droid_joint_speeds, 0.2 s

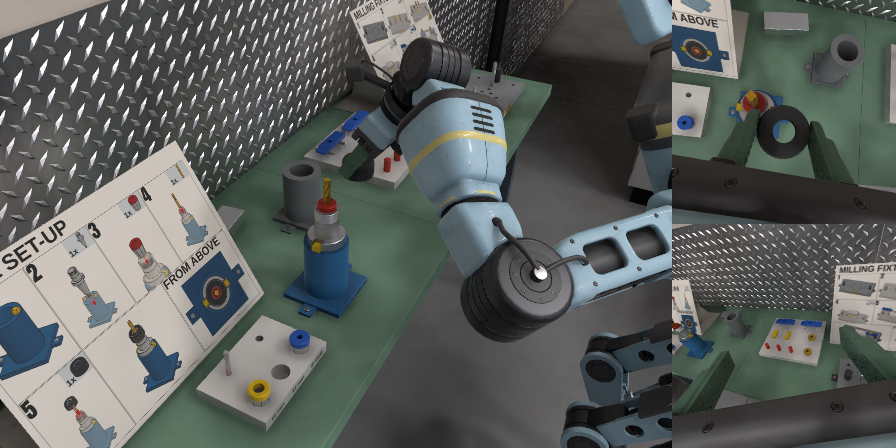R joints 56 101 25 136 -78 57 35, 400 -282 424, 83 38 -40, 42 -91 -1, 110. L joints 114 60 -56 111 -105 95 41, 560 324 252, 53 -4 -84, -7 -100 0, 49. Torso joints 368. Base. Camera 198 1066 739, 38 -71 -59, -88 -48 1

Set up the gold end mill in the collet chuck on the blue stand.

[0.00, 0.00, 0.00, 0.00, 0.00, 0.00, 0.00, 0.00, 0.01, 0.18, 0.09, -0.15, 0.08, -0.01, -0.26, 0.64, 0.000, 0.000, 0.000, 0.00]
